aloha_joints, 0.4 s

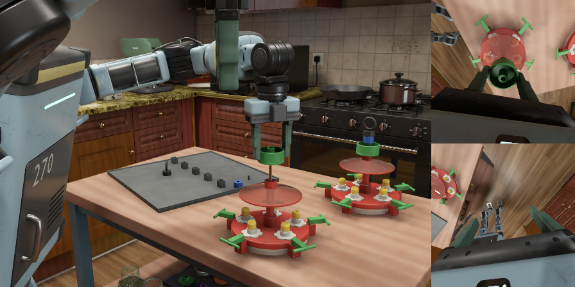R joints 140 45 -89 91 118 -115 52, 423 -266 424, 0 0 -100, 0 -100 0, 110. L joints 116 23 -95 78 101 -92 -21, 538 119 211, 0 0 -100, 97 25 0, 58. Torso joints 490. Base. Camera 399 -795 473, 2 97 -25, 100 -2 -2
[2.022, 0.399, -1.651, 1.366, 1.755, -1.611, -0.358, 0.53, 2.441, 0.783, -1.555, 1.585, 2.054, -2.004, 0.912, 1.00, 0.490, 0.000, 0.000, 0.000]

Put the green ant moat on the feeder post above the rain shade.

[1.978, 0.406, -1.688, 1.392, 1.724, -1.548, -0.347, 0.49, 2.442, 0.784, -1.554, 1.585, 2.055, -2.005, 0.913, 1.00, 0.490, 0.000, 0.000, 0.000]
